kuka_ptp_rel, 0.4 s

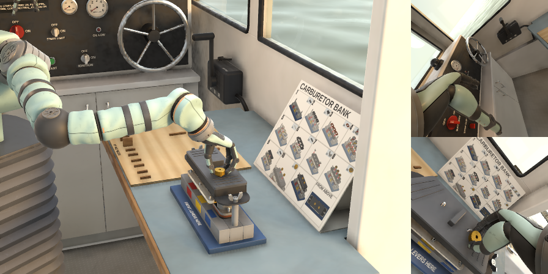R joints -42 63 53 87 97 -72 17, 200 -735 161, 0 0 -100, 85 -53 0, 20, tips 12 22 105, 18 55 106, 3 55 105. L joints 59 98 -28 112 118 -94 64, 440 369 383, 0 0 -100, -100 0 0, 81, tips 13 10 103, 18 -89 104, 3 -89 105. Torso joints 315. Base. Camera -817 -1516 786, 72 58 -39, 63 -78 0

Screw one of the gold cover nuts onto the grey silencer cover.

R: PTP_REL {A1 -0.44, A2 0.55, A3 1.01, A4 -0.02, A5 1.50, A6 -1.00, A7 -0.69}
R: GRIP(5.0)
R: SET_thumb({thumb_x -0.3, thumb_y 2.5, thumb_z -0.7})
L: PTP_REL {A1 -0.05, A2 0.04, A3 0.02, A4 -0.01, A5 0.01, A6 0.07, A7 -0.06}
